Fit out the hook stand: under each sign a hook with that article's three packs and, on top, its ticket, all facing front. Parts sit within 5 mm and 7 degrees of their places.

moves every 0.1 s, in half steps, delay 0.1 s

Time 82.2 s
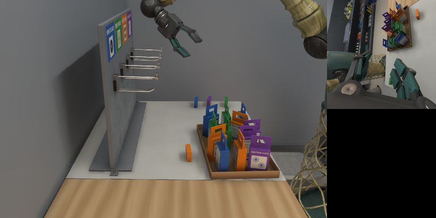C523 R531556537568566468434574514062e593464590

R546500409499422537500e532480410
R535508415493424537500e532482426
R526514418487422534500e530484441
R521516416480422531500e524488457
R519520411476424529500
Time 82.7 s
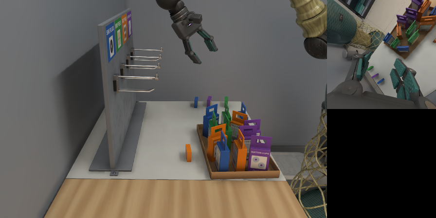C523 R539559515552585505423549459062e599460573

R513526412471426525500
R506528413467424518500
R499534412462424514500
R498542414462426509500
R498558428468438503500
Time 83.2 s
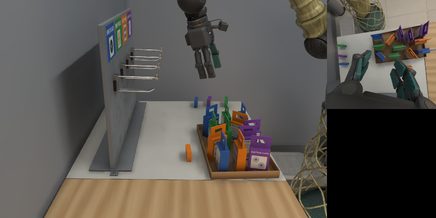C523 R541568488527596506475513404062e595464568

R495574444473452500500e449548496
R496578469482472499500
R501572487493488499500
R501554499497498500500
R500538500
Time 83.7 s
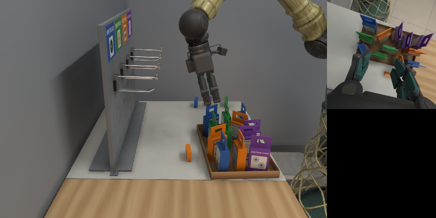C523 R540587479526597501500501400062e585474566

hold
R501504501
hold
hold
R500500500
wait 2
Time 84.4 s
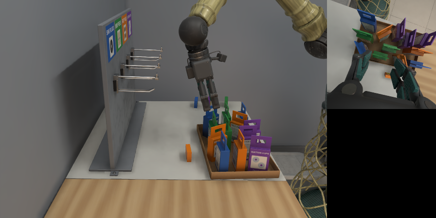C523 R540589480525597500499500400062e585475566

R503512503499498499500
R504526504
R504534504499498499500
R506534503
R504534501
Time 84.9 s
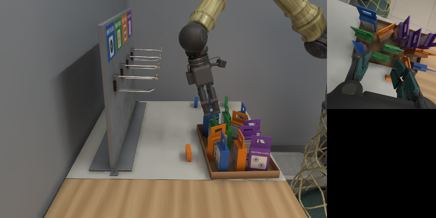C523 R541596480527596499501499400062e582478566

R503534500
R501532499
R500526500
R500514500
hold
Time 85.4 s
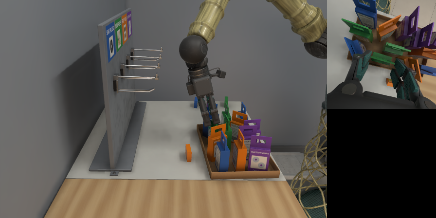C523 R541603480527596500501499400062e580481564

hold
R501500499500498500490
hold
hold
hold
hold
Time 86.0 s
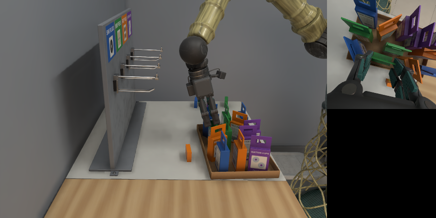C523 R541603480527596500502499400055e580481564

hold
R501478501
R500452500500504500500
R497422500500514500500
R492406503501528501500e536454520
R486414506501548501500e542450520
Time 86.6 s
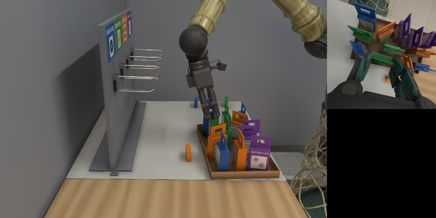C523 R540591481526596497494499400055e585474568

R479430508500568500500e542454517
R473440508500580500500
R474446511500582500500
R475450510500584500500
R475454510501584501500
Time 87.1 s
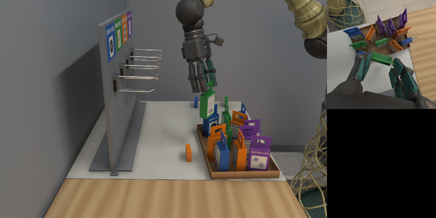C523 R534573483519596481431499427055e598461571

R473462508503584500500e564458472
R472466510500586500500e566462460
R474472511501584501500
R474476511501584501500
R474482511501586501500
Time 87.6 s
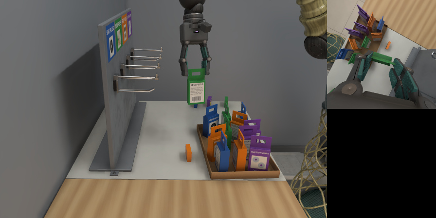C523 R526563486500597474400500500055e615452560

R474490511501584501500
R474496511500584500500e561502407
R474500511500586500500e559512397
R474504511503586500500
R474510511503584500500
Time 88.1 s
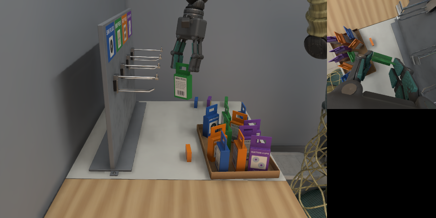C523 R519562490481596482432500573055e631453535

R476516511501580501500e526538415
R478520509501574501500e502528453
R478518512501562501500e486520479
R476516511501550501500e480516490
R476510505500530500500e473510503
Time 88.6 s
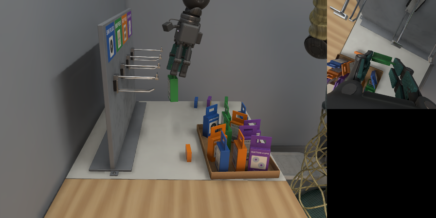C523 R512566493474597498493500600055e631460523

R477504501500514500500e473508505
R485500502
hold
hold
hold
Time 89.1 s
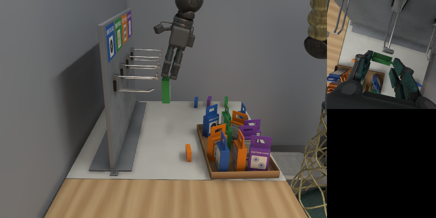C523 R508567494474597501504500600055e627462524

hold
hold
hold
R492508503502496504500
R480516504502494507500
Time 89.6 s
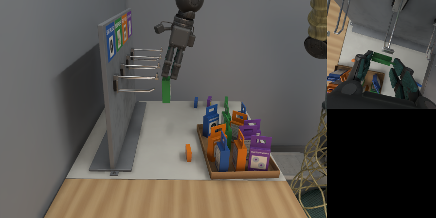C523 R507567494473596501502499600055e627462523

R476518502502496504500
R477512501501498501500
R477506501
R477500501
R473504500
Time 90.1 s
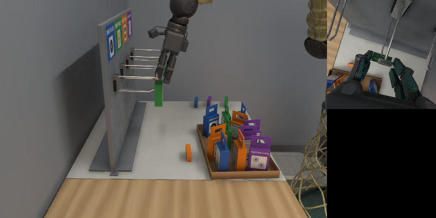C523 R500570495471596502500498600055e622465523

R470508500
R460508499
R453502501
R448500501
R448498501
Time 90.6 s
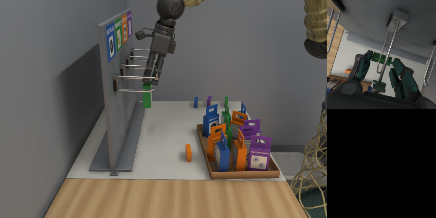C523 R490571495471596502500498600055e614470524

R450498501
R453498501
R467500500
R484504499
R497502497500500503500
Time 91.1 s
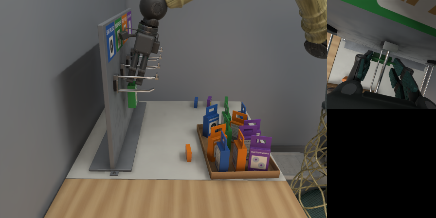C523 R478572495472596502500498600055e603477525

hold
R503498500
hold
hold
hold
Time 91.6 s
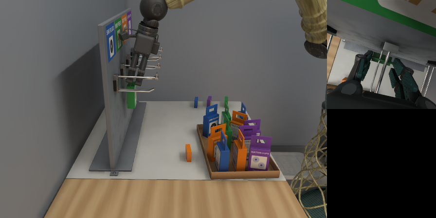C523 R478572495471596502501498600055e604477525

R500498500500500500507
hold
hold
hold
hold
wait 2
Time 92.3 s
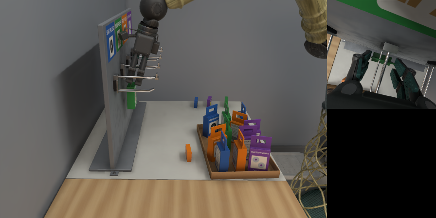C523 R478572495471596502501498600062e604477525

R520496499
R545490498
R576480497
R600476497
R613476495
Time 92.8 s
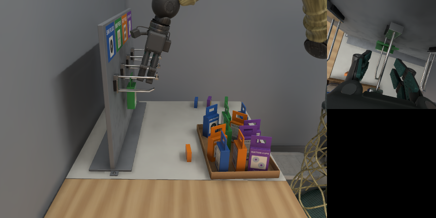C523 R494569494470595502500498600062e617467524

R616478492
R614486480500500497500e585456502
R609498462e564460516
R594514437500498497500e536476514
R576528418e516494501
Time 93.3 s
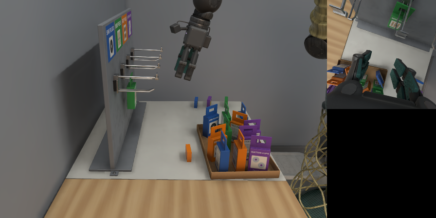C523 R523567485470595501500499600062e638456525

R564538407500498494500e498508490
R558540401498496496500e485512489
R555540401e478516488
R553540404498498496500e477520484
R551538406498496496500e475522483
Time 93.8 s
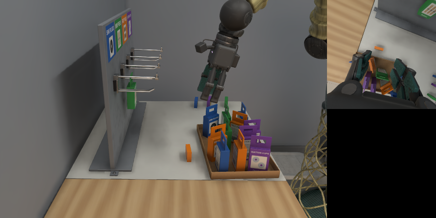C523 R539578459473596500498499600062e635460521

R549538414e475522485
R540532430e478520485
R530530446499498499500
R517528470
R508526488
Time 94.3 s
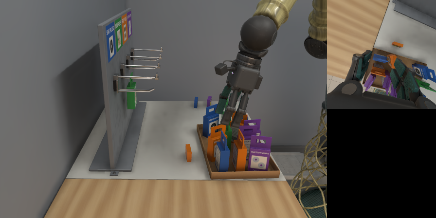C523 R548587442474597500495499600062e631466515

R503514497
hold
hold
R500498500
hold
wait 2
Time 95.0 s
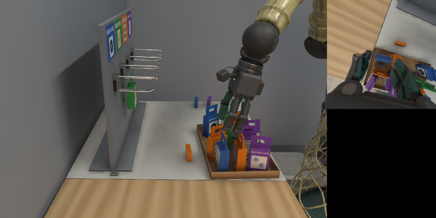C523 R549589441474597499495499600062e631466514

R502512504499498501500
R502524510
R503532511500498500500
R503534508500498500500
R502536504
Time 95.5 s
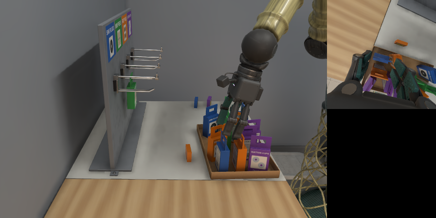C523 R549595443474596498494500600062e630468513

R501536501
R500532500
R501526501
R501514501
hold
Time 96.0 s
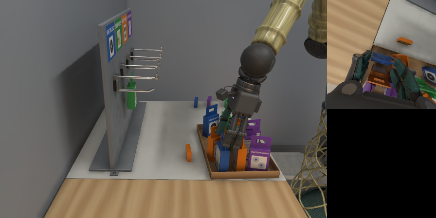C523 R549603443474596498494500600062e629471510

hold
R500498500500500500491
hold
hold
R501500499
hold
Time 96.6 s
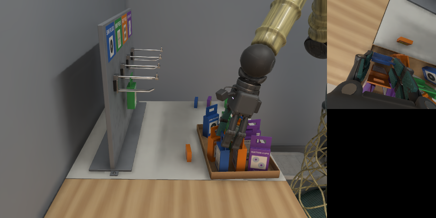C523 R549603443474596498494500600055e629471510

hold
hold
R500482500
R500460500
R500428500
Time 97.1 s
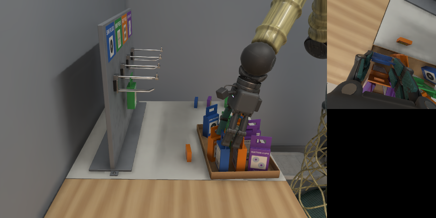C523 R549599443474596498494500600055e630469512

R501404501e515460543
R499390501e516456547
R496390502
R486402506
R472422515500502500500
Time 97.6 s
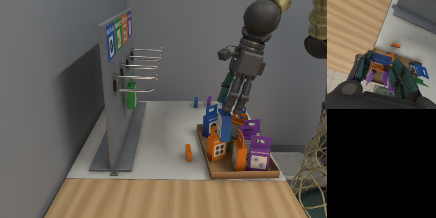C523 R548573444473596498494500600055e634460521

R445452528500506500500
R422480540501508499500
R407502548501508499500
R404510551500508500500
R408510546500508500500
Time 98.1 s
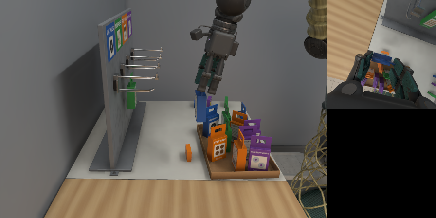C523 R527566455474597500500500600055e623461528

R414508538500506500500
R425506523
R437502513500502503500
R456500506e469520504
R473500503
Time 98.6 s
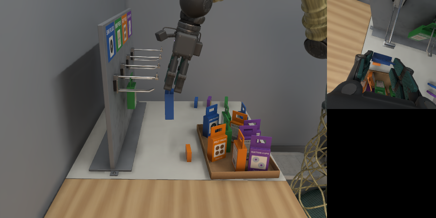C523 R508567462474597501503500600055e610468531

R486500501
hold
hold
R503498500
hold
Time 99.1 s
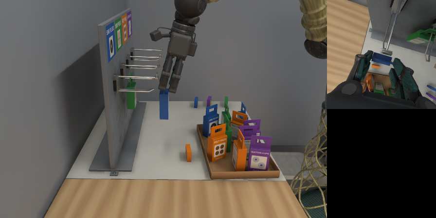C523 R506567462474597501503500600055e609469531

hold
hold
R494506497500500503500
R487512496502498504500
R482512499
R480510501
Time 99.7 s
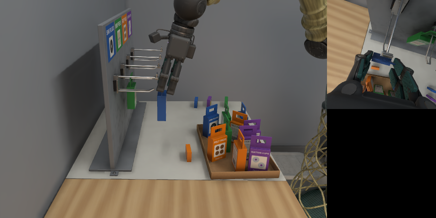C523 R504569461472596502503499600055e607471530

R477506501
R476502500
R473504500
R469508501
R460506502
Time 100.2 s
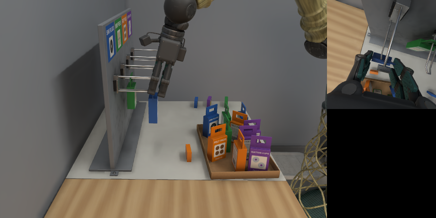C523 R497570462472596502503499600055e603474529

R452504502
R448500501
R448498501
R449498502
R453498501
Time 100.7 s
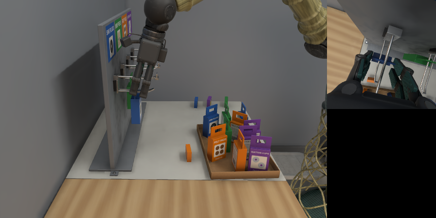C523 R484571462473596502503499600055e594483529

R469502498
R484504499
hold
R500498500
hold
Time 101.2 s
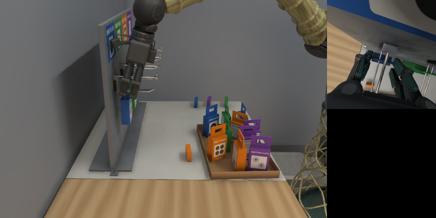C523 R478571462472596501503499600055e589490528

hold
R501500499500500500507
hold
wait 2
R501498501
hold
